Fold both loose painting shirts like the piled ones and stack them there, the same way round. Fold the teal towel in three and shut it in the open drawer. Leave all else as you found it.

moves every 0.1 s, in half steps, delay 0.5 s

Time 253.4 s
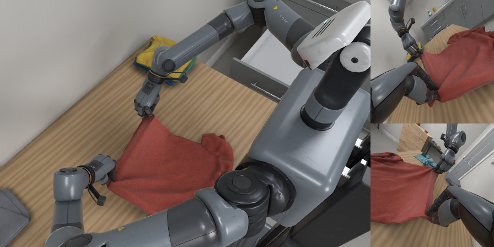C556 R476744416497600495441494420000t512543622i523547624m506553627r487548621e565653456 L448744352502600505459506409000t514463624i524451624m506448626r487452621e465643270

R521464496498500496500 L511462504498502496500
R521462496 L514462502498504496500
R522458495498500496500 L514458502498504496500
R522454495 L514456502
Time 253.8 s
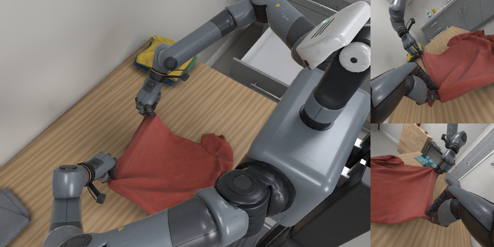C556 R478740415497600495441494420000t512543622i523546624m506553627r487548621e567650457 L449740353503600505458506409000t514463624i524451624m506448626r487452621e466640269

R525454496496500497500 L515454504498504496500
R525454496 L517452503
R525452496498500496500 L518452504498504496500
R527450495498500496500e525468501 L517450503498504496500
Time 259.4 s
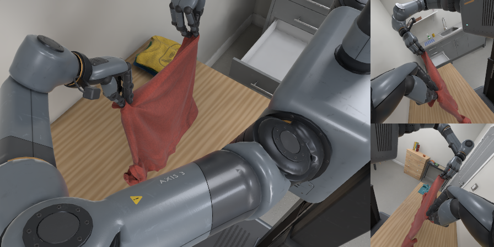C556 R509642412514598483441494420000t512543622i523546623m506554627r487548621e601583459 L471643356520598494450505414000t513463624i524451624m506448626r487452621e476578261

hold
hold
hold
hold
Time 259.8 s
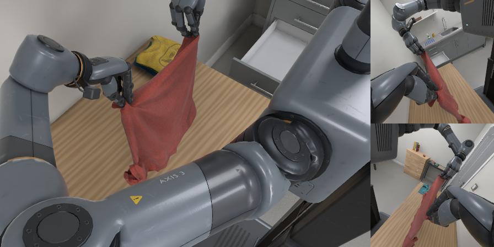C556 R509642412514598483441494420000t512543622i523546623m506554627r487548621e601583459 L471643356520598494449505414000t513463624i524451624m506448626r487452621e476578261

hold
hold
hold
hold
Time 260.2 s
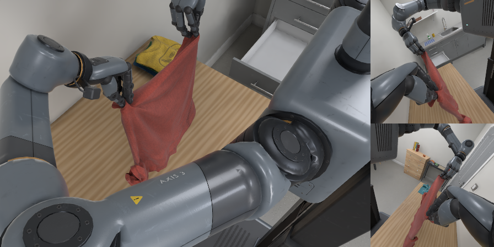C556 R509642412514598483441494420000t512543622i523546623m506554627r487548621e601583459 L471643356520598494449505414000t513463624i524451624m506448626r487452621e476578261

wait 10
R511500495499500498500 L511500495499500498500
R522500491498500496500 L521500489498502496500
R528502488497500495500 L527500486497502495500
R529502487497500495500 L529502486496500496500
R530504485496498496500 L529504486495500494500
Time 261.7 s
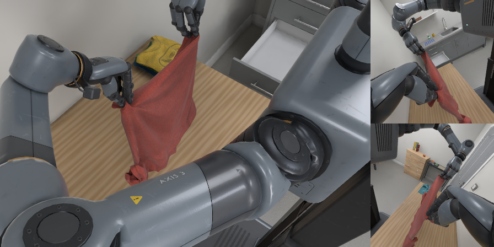C556 R509642412514598483441494420000t512543622i523546623m506554627r487548621e601583459 L471643356520598494449505414000t513463624i524451624m506448626r487452621e476578261

R529506486495498494500 L529504487496500493500
R530508485496500493500 L529506486496500493500
R530510485496500493500 L528508484496502493500
R531510482495500494500 L531510482496502493500
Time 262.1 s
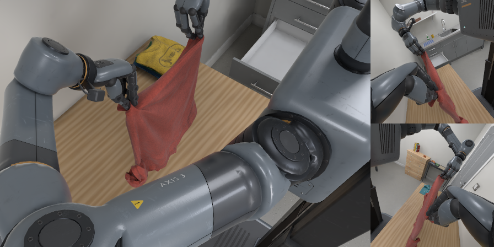C556 R513643410516597482440495420000t512543622i523546623m506554627r487548621e603583458 L475643355523597493449506414000t513463624i524451624m506448626r487452621e477579259

R533510481495500494500 L533510481495500494500
R534512478495500494500 L534512478494500492500
R535516476494498492500 L535514476495502491500
R537520475493498490500 L536520473495502491500
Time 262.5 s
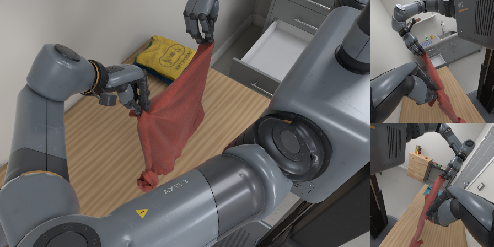C556 R520644407520596479441495420000t512543622i523546623m506554627r487548621e607583458 L482644352527596490449505414000t513463624i524451624m506448626r487452621e479580257

R538524474494500492500m500483490 L537524472493500490500
R536528473494500492500 L536528473493500490500
R531530478494500492500 L531530478495500491500
R521532485494500492500 L521530485496500493500
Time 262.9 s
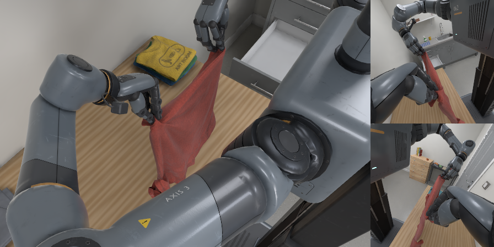C556 R527646403525594476441495420000t512543622i523546623m506554627r487548621e611583457 L489646348532594487449505414000t513463624i524451624m506448626r487452621e480581254

R511532495496500493500 L510530493497500495500
R497530504499498498500 L496532502
R487530509502500504500e485504505 L487532509501500502500
R479532515504500504500e477506507 L480532514503500505500
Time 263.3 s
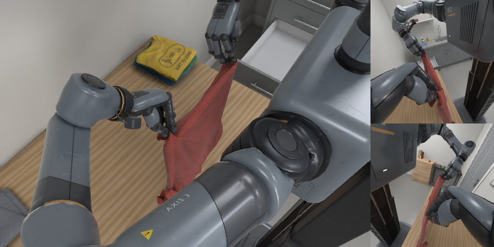C556 R535651397530591472441495420000t512543622i523546623m506554627r487548621e614585456 L497651342538591483449505414000t513463624i524451624m506448626r487452621e482583251

R475534517504500504500e476512510 L476534519503500505500
R472536521503500505500e471514510 L472536521503500505500
R471536522503500505500 L471536522503500505500
R470538524505502506500 L469538522505498509500
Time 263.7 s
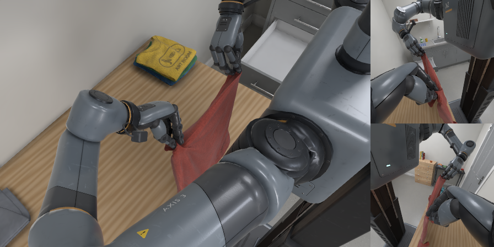C556 R538658395534589469441495419000t512543622i523546623m506554627r487548621e613587457 L500658340542589481449506414000t513463624i524451624m506448626r487452621e481584252

R467538523509504509500 L467540523508498512500
R463540525510504511500 L465540524508498512500
R463542528508502512500 L463542528508496512500
R461542529508502512500 L459544530508496512500
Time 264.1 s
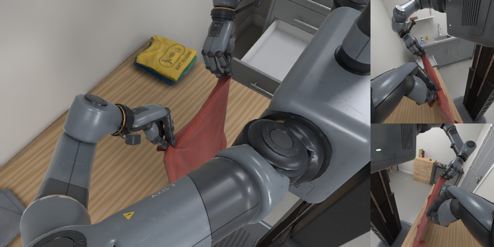C556 R533666399531591471441495419000t512543622i523546623m506554627r487548621e607589459 L495666343539590482449505414000t513463624i524451624m506448626r487452621e476585257

R457542531508502512500 L457544531506498512500
R455544531508502512500e469516505 L458544532506498512500
R455544531510504511500 L458542532508496512500
R459542530510504511500 L461542529508496512500
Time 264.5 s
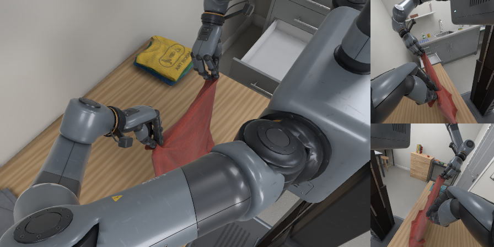C556 R525675404525594476440496420000t512544622i523546623m506554627r487548621e602593461 L487675349533594487449505414000t513463624i524451624m506448626r487452621e471588263

R463540528507502510500 L462542526505498511500
R464538527507502510500 L463538525505498511500
R463538525506504508500 L464538527505496509500
R465538524506504508500 L466538526505496509500
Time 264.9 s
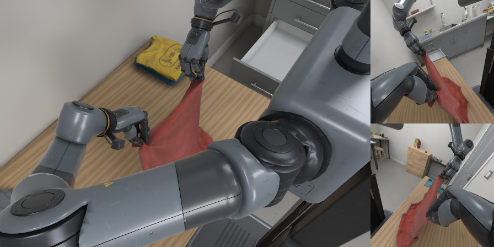C556 R516685411517596480439495421000t512544622i523546623m506554627r487548621e595597462 L477685355524597492451505413000t513463624i524451624m506448626r487452621e467592270

R465536524506504508500e472516498 L468536525505496509500
R467534523505504506500 L469534522505496506500
R469532522505504506500 L469532522505496506500
R471532522505504506500 L471532522504496507500
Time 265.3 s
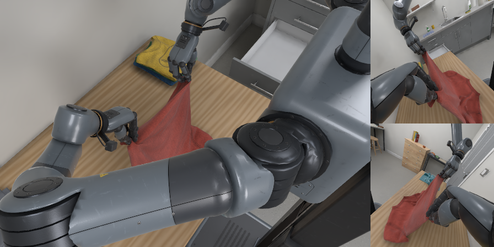C556 R507694417510598486438495422000t512544622i523546623m506554627r487548621e589602462 L468694361517598496452505412000t513463624i524451624m506448626r487452621e463598276

R472530521505504506500 L472530521504496507500
R474528520504504504500 L474530520503496505500
R475528517504502504500 L476528519503498505500
R475526517504502504500 L477526516503498505500
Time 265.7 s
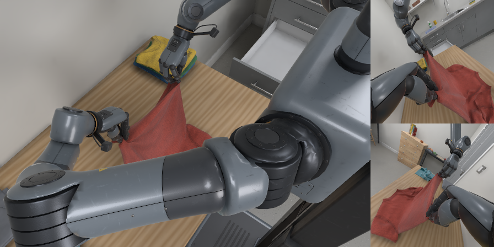C556 R500701422506599489436495423000t512544622i523545623m506554627r487548621e583607462 L462701367512599499454505411000t513463624i524451624m506448626r487452621e461604280

R477524516504502504500 L477524516504498507500
R479522515503502505500 L480524514503496505500
R482520513503502505500 L482520513503498505500
R490512507 L488512508
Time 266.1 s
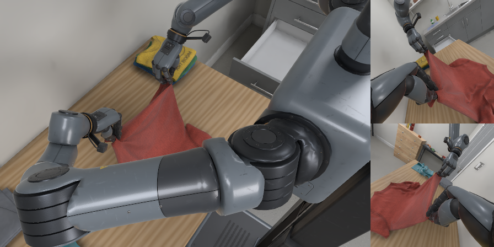C556 R492709427501600493434495425000t512544622i523545623m506554627r487548621e579612461 L454709372508600502456505410000t513463624i524451624m506448626r487452621e460610285

R496502502
hold
hold
Ri499483490
